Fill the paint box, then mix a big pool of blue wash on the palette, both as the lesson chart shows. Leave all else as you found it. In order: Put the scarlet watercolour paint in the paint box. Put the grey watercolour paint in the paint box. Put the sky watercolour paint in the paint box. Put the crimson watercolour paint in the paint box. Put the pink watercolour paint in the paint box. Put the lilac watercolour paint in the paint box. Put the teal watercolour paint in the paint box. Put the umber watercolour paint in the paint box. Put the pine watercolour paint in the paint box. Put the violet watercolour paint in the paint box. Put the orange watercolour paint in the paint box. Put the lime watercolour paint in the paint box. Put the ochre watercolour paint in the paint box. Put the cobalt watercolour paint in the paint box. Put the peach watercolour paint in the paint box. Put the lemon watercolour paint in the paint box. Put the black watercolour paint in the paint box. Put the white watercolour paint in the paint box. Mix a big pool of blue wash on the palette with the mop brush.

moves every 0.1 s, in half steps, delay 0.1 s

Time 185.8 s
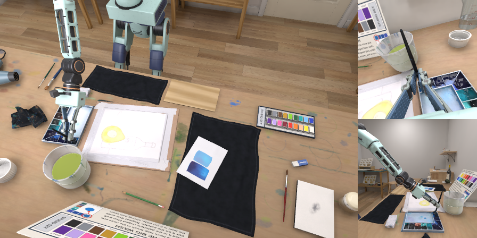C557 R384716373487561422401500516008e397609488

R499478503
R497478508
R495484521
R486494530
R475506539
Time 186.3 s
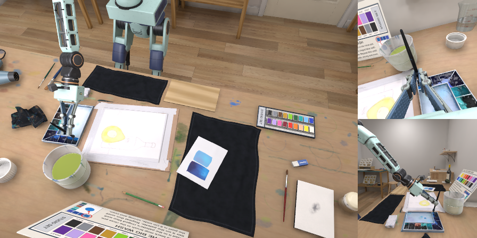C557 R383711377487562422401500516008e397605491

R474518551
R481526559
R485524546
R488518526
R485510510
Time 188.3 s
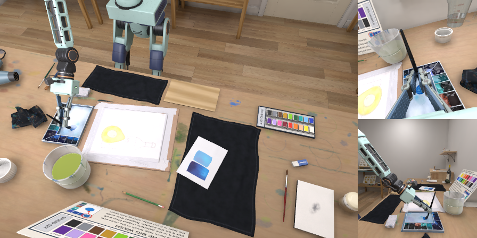C557 R374717389488562422401500516008e385605498

R521500489
R525500501
R517500516
R508500525
R492500524
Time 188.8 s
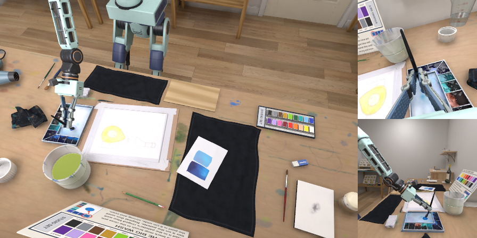C557 R379717388487562422401500516008e389604496

R479500515
R473500500
R474500488
R486500489
hold
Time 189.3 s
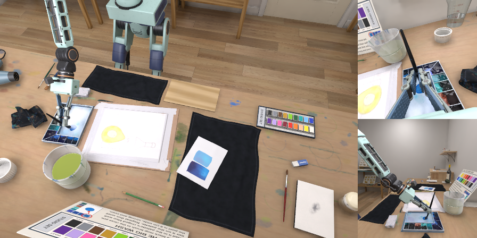C557 R373717390487562422401500516008e385605498

R500500500
hold
R500498500
R500486500
R502468495
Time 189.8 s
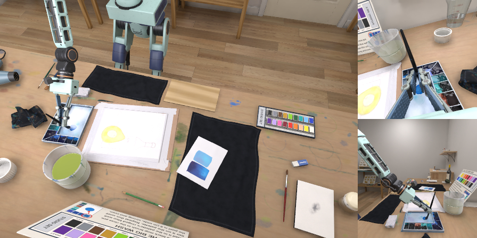C557 R373717390487562422401500516008e384605498

R508446476
R514428457
R520426443
R525428434
R525432429
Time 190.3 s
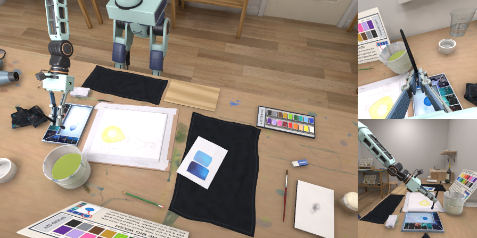C557 R377700379488562422401500516008e392598498

R524430427
R526432427
R527440424
R528458414
R530478409
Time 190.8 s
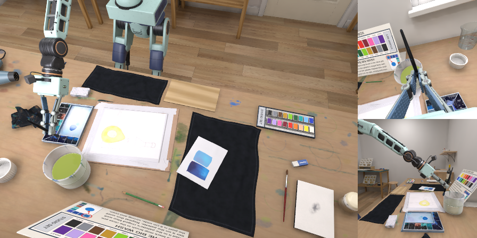C557 R384682358488562423401500516008e407598491

R530502409
R530522413
R520560443
R510590470
R500600491
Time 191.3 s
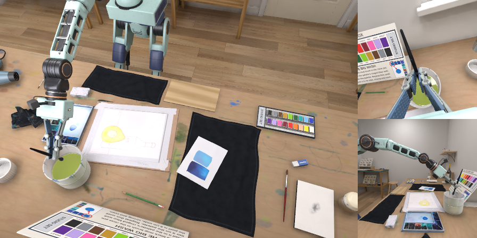C557 R392689338487562423401500516008e417621476

R497594499
R496572502
R498546501
R498518501
R499506503
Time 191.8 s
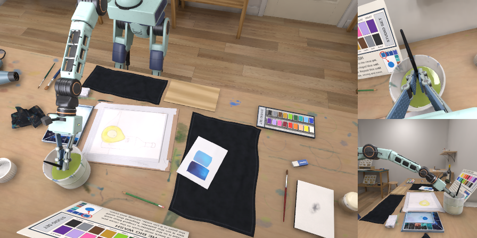C557 R392708337487561422401500516008e416635473

hold
R500500500
hold
R500498500
R500486500
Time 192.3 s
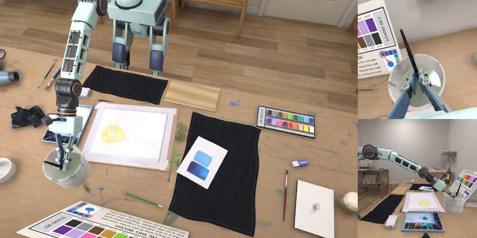C557 R392708337487561422401500516008e416635473

R500468500
R500440500
R500416500
R501404506
R497408517
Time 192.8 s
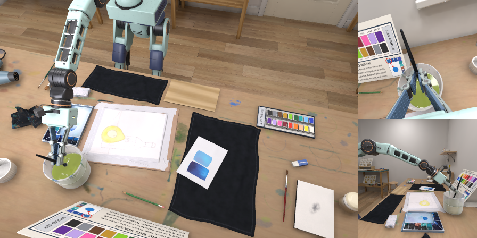C557 R392693338487561422401500516008e417627475

R491432545
R484460575
R483484591
R483504596
R485532590
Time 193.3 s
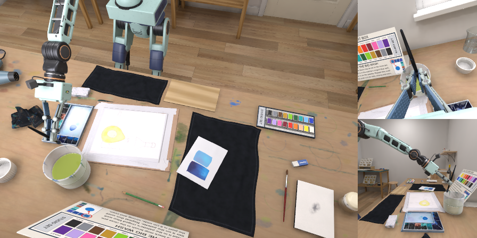C557 R388680355487561422401500516008e414602486

R486554579
R490576556
R492590538
R494596528
R496584518
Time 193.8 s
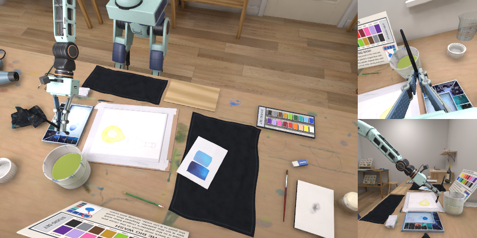C557 R385699372487561422401500516008e404597493

R498564510
R500542504e484524490
R501520502
hold
hold
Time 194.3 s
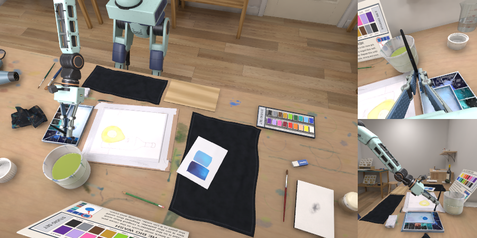C557 R385711374487561422401500516008e399605489

hold
R499510498
R499520498
R498524492
R497518486
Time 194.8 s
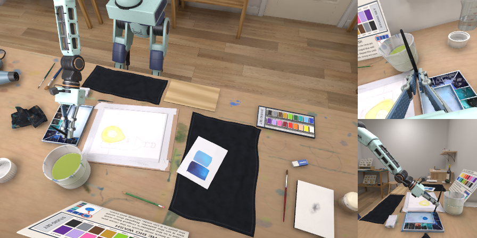C557 R385714373487562422401500516008e398607488

R498512483
R497506486
R499498498
R502498513
R503500519
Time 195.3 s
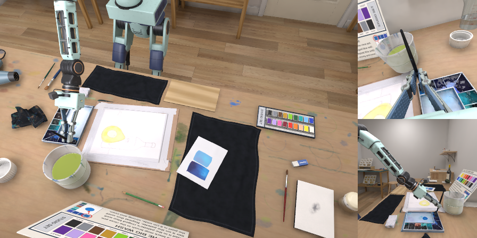C557 R384716371487562422401500516008e399610486

R504502516
R501500502
R498500487
R497500481
R498500483
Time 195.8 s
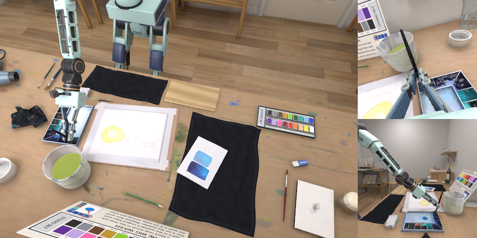C557 R384716372487562422401500516008e398609487

R499500498
R502500513
R503498519
R502500517
R501500502
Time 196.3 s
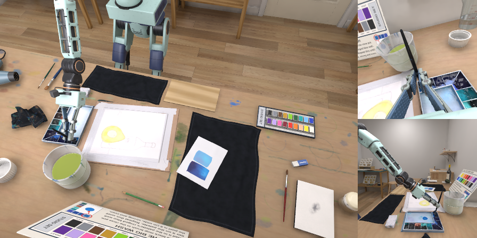C557 R385716373487561422401500516008e398609487

R498500487
R497500481
R498500483
R499500498
R502502513
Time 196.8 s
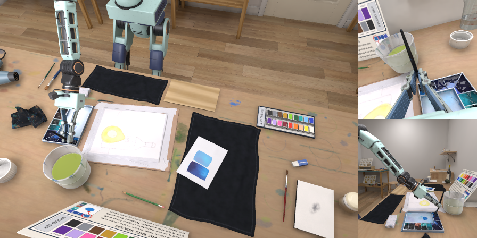C557 R384716370487562422401500516008e399610486

R503500519
R503498519
R501488511
R499478503
R499478507
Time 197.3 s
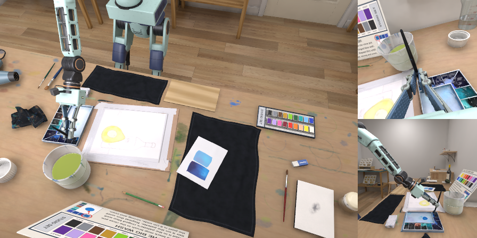C557 R385714374487561422401500516008e398608488

R496484520
R488492530
R482504540
R481518552
R486530561
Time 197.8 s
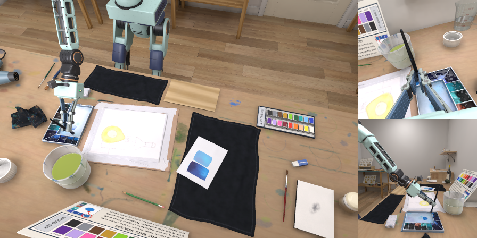C557 R382712382487562422401500516008e396603493

R486526552
R483516538
R472508521
R465504502
R472500480
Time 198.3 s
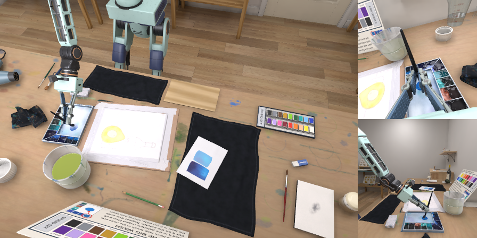C557 R376717392487562422401500516008e387602498

R486500469
R506500468
R524500477
R531498495
R531500513
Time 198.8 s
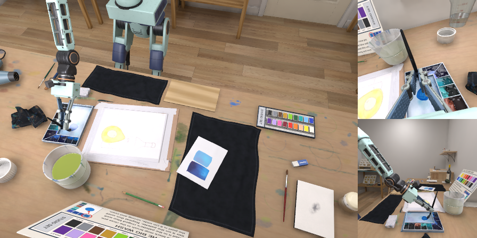C557 R377717386488562422401500516008e388606495

R516500528
R499500534
R480500526
R470500511
R469502491
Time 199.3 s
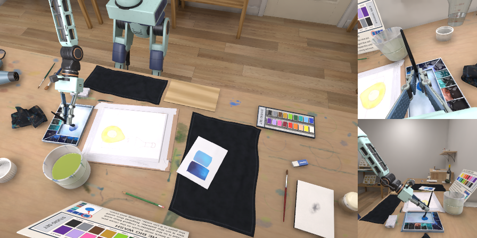C557 R378717392487561422401500516008e388602497

R477500476
R497500468
R516500470
R530500485
R533500503
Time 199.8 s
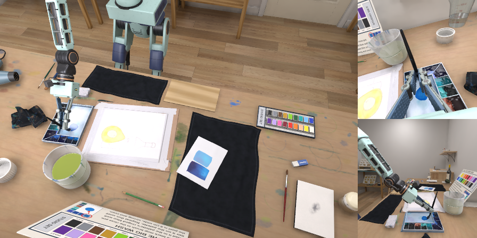C557 R375717386488562422401500516008e387606495

R524500521
R514500531e496486513
R503500523
hold
hold
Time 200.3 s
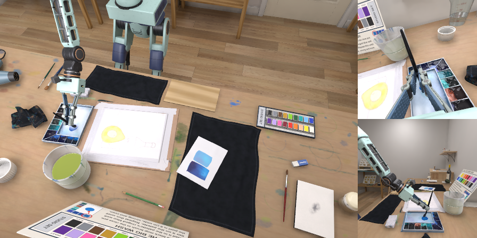C557 R380717391487561422401500516008e390603496

hold
hold
R499484498
R502466495
R506444477
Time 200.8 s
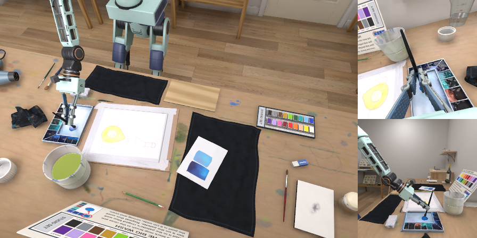C557 R380715391487561422401500516008e390602497

R510430457
R514426439
R516428429
R517430427
R517430427
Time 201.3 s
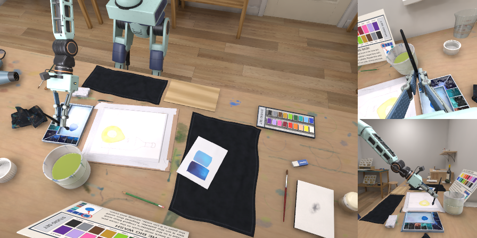C557 R383696376488562422401500516008e399595496

R518432424
R518442419
R518458410
R519476405
R521498404
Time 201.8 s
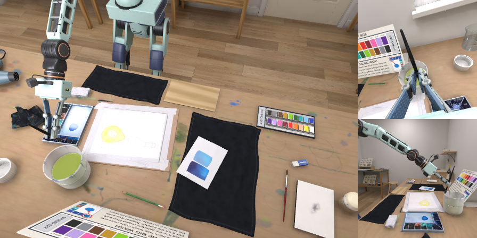C557 R388681353488562423401500516008e412600488

R519522410
R512558440
R505588470
R499600489
R496598497
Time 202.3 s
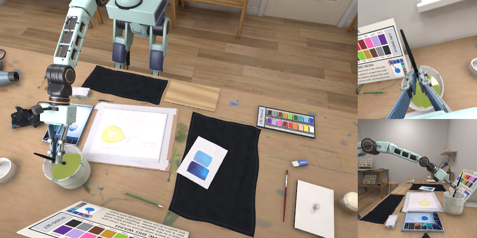C557 R393694337488562422401500516008e418626475

R496572500
R498544501
R499520503
hold
hold
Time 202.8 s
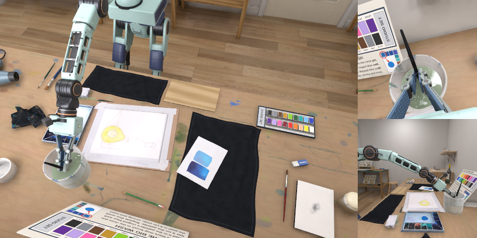C557 R392708337487561422401500516008e417637473

R500500500
hold
R500498500
R500486500
R500468500
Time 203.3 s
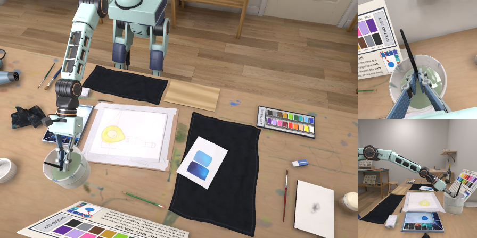C557 R392708337487561422401500516008e417636473

R500438500
R501416502
R499404507
R497408517
R491432545
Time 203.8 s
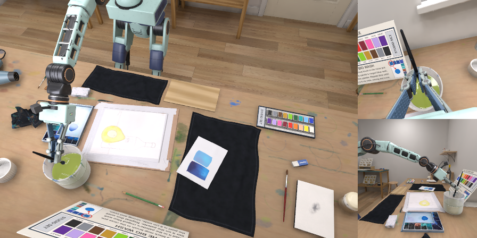C557 R392688338487561422401500516008e417625475

R485460577
R482486594
R483504596
R483530591
R484552580
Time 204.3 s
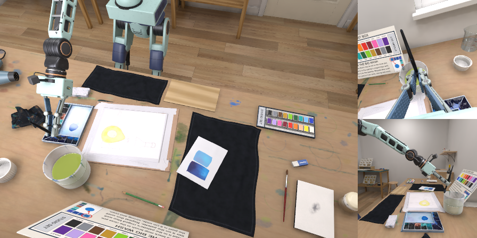C557 R388681357487561422401500516008e413598489

R489576557
R491592540
R494594528
R496584520
R499566512
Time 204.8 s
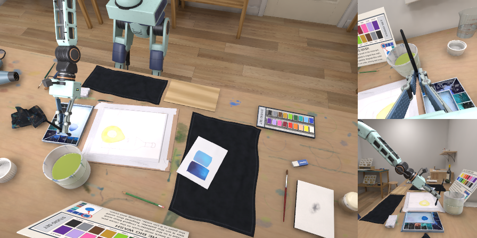C557 R385703373487561422401500516008e402599492

R498542505
R498520501
hold
hold
hold
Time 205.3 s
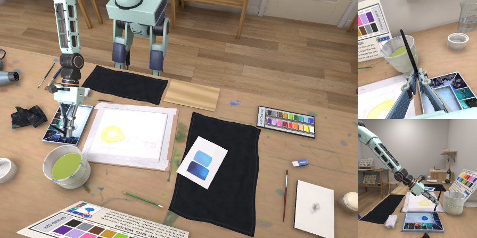C557 R385711374487562422401500516008e399605489

R500510500
R499520498
R498522492
R497518486
R498512483
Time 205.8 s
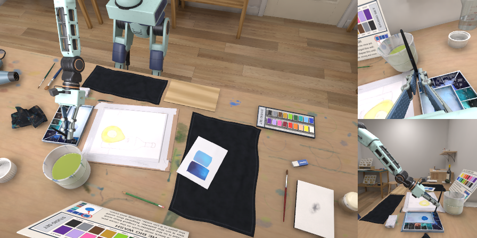C557 R384715372487561422401500516008e399608488

R497506486
R499500498
R503500514
R503498519
R502500517
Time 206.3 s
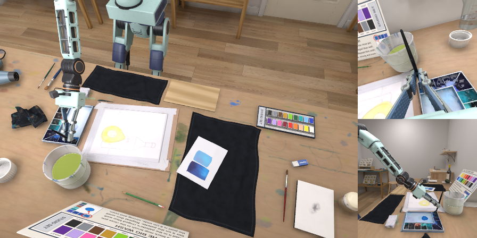C557 R384716372487561422401500516008e399610487

R501500502
R498500487
R497500481
R498500483
R498500496
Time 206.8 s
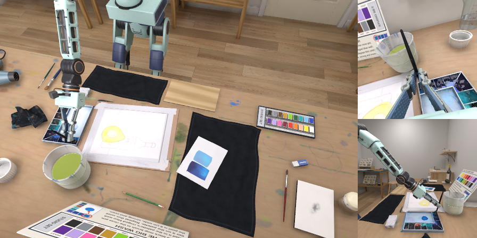C557 R384716371487562422401500516008e399610487

R502500513
R503498519
R502500517
R500502504
R498500487
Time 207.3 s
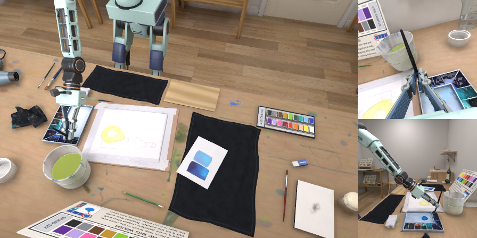C557 R385716374487562422401500516008e399608488

R498500479
R498500483
R499500498
R502500513
R503500519
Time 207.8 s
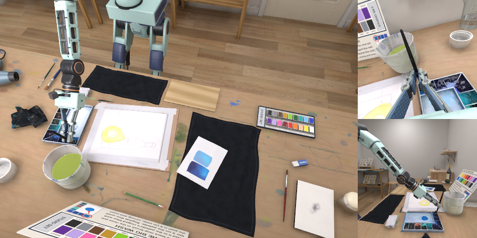C557 R384716371487562422401500516008e399610486

R503498519
R501488511
R499478503
R500478509
R499484521
